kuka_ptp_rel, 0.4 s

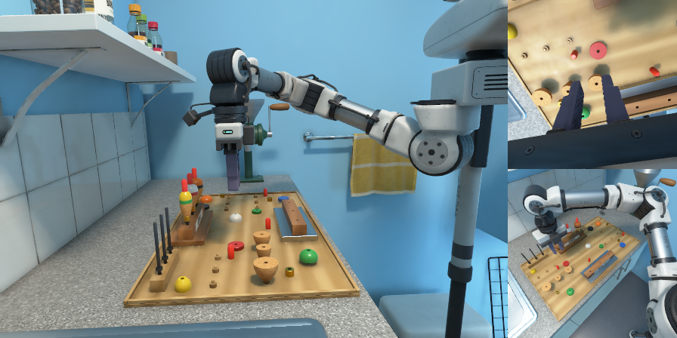R joints 35 110 -78 105 -67 96 -117, 669 168 152, -1 0 -100, 17 -99 0, 24. Torso joints 625. Base. Camera 494 776 299, 21 -96 -19, -98 -21 -3

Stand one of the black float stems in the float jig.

PTP_REL {A1 -16.02, A2 -1.58, A3 -6.51, A4 -15.72, A5 -4.20, A6 -0.59, A7 -3.19}
